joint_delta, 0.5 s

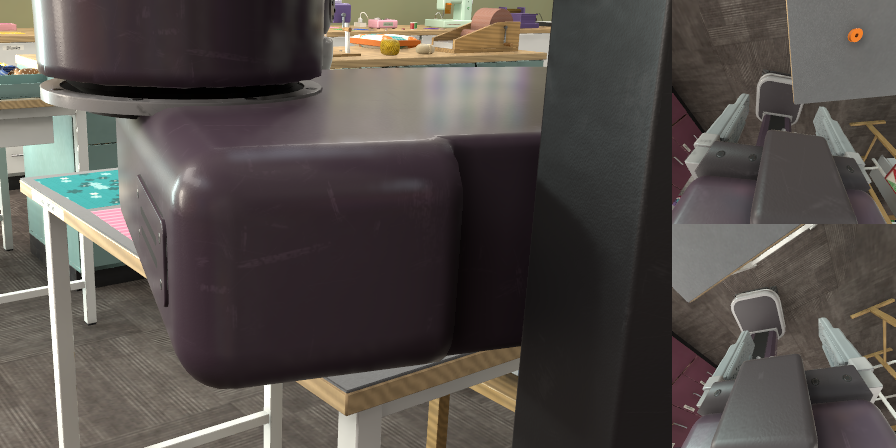R joints 17 5 47 112 0 15 -17, 316 -264 187, 0 0 -100, 0 -100 0, 94. L joints -24 38 25 96 0 21 24, 413 35 137, 0 0 -100, 0 -100 0, 94. Torso joints 811. Base. Camera -342 257 378, 91 -32 -28, -33 -94 3

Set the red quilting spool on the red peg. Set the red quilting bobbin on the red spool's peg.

L500499500501500500500500 B505523482
